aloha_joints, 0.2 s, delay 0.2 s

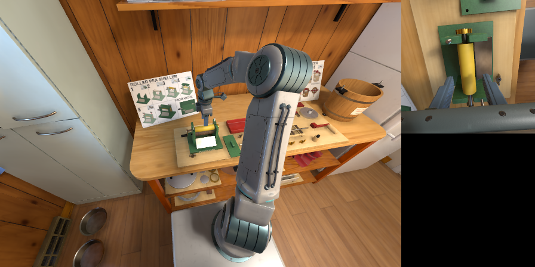R joints 27 29 36 102 -20 55 -74, 557 2 191, 1 0 -100, -100 -1 -1, 48. Torso joints 492. Base. Camera 0 135 722, 66 -13 -74, -20 -98 0
[0.471, 0.498, 0.624, 1.780, -0.347, 0.969, -1.285, 0.43, 0.492, 0.000, 0.000, 0.000]

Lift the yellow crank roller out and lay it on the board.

[0.437, 0.571, 0.579, 1.824, -0.401, 0.860, -1.242, 0.43, 0.492, 0.000, 0.000, 0.000]
